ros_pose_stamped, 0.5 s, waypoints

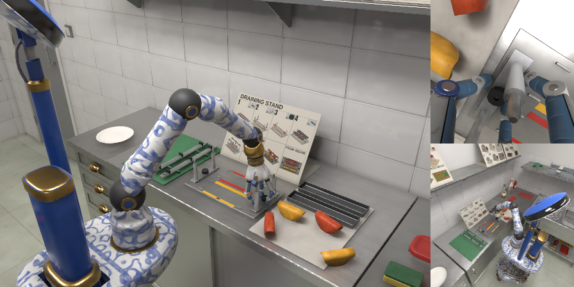R 496 -199 938, 1 -19 -98, -1 98 -19, 39, tips 0 -25 146, 22 14 147, -24 22 147. Base. Camera -477 -897 1816, 64 61 -47, 67 -74 -4
pose: {position: {x: 0.4959, y: -0.1988, z: 0.9378}, orientation: {x: -0.004, y: 0.996, z: -0.093, w: 0.003}}
gripper: {position: 0.0395}
thumb: {thumb_x: 0.0000, thumb_y: -0.0250, thumb_z: 0.1460}
index: {index_x: 0.0222, index_y: 0.0135, index_z: 0.1468}
middle: {middle_x: -0.0240, middle_y: 0.0215, middle_z: 0.1474}
base: {forward: 0.0000, left: 0.0000, turn_left: 0.000}

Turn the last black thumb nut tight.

pose: {position: {x: 0.5299, y: -0.1852, z: 0.9339}, orientation: {x: -0.002, y: 0.996, z: -0.094, w: 0.001}}
gripper: {position: 0.0354}
thumb: {thumb_x: 0.0000, thumb_y: -0.0258, thumb_z: 0.1467}
index: {index_x: 0.0224, index_y: 0.0135, index_z: 0.1468}
middle: {middle_x: -0.0217, middle_y: 0.0113, middle_z: 0.1460}
base: {forward: 0.0000, left: -0.0002, turn_left: -0.002}
